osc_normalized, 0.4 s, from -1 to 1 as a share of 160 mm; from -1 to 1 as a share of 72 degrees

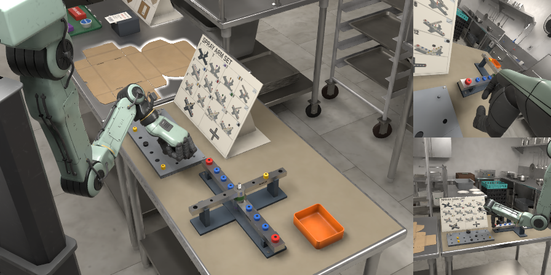R 481 -54 95, 1 -8 -100, 7 -99 8, 9, tips 23 37 129, 24 76 130, 8 53 89, -13 48 80. Base. Camera -636 -864 1265, 66 42 -62, 50 -86 -4

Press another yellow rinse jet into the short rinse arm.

[-0.063, 0.392, -0.155, 0.000, 0.003, 0.020, 0.85, 0.000, 0.000, 0.000, 0.000, 0.000, 0.000, 0.000, 0.000, 0.000, 0.000, 0.000, 0.000, 0.000, 0.000, 0.000]
